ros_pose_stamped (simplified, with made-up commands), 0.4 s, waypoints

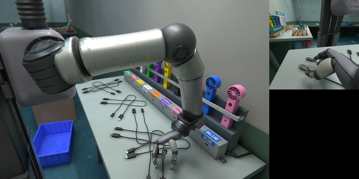R 309 -302 839, -42 -60 -68, -81 58 0, 19, tips 13 18 104, 13 61 105, 5 36 62, -9 34 55. Base. Camera 50 -567 1269, 45 78 -43, 87 -49 1
pose: {position: {x: 0.3093, y: -0.3023, z: 0.8386}, orientation: {x: 0.420, y: -0.816, z: 0.183, w: 0.353}}
gripper: {position: 0.0186}
thumb: {thumb_x: 0.0127, thumb_y: 0.0176, thumb_z: 0.1044}
index: {index_x: 0.0130, index_y: 0.0610, index_z: 0.1054}
middle: {middle_x: 0.0051, middle_y: 0.0365, middle_z: 0.0621}
ring: {ring_x: -0.0086, ring_y: 0.0337, ring_z: 0.0555}
base: {forward: 0.0000, left: 0.0000, turn_left: 0.000}

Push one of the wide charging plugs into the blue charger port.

pose: {position: {x: 0.2940, y: -0.3228, z: 0.8238}, orientation: {x: 0.402, y: -0.824, z: 0.175, w: 0.358}}
thumb: {thumb_x: 0.0129, thumb_y: 0.0178, thumb_z: 0.1042}
index: {index_x: 0.0129, index_y: 0.0611, index_z: 0.1054}
middle: {middle_x: 0.0050, middle_y: 0.0371, middle_z: 0.0623}
ring: {ring_x: -0.0086, ring_y: 0.0344, ring_z: 0.0550}
base: {forward: 0.0000, left: 0.0001, turn_left: 0.000}
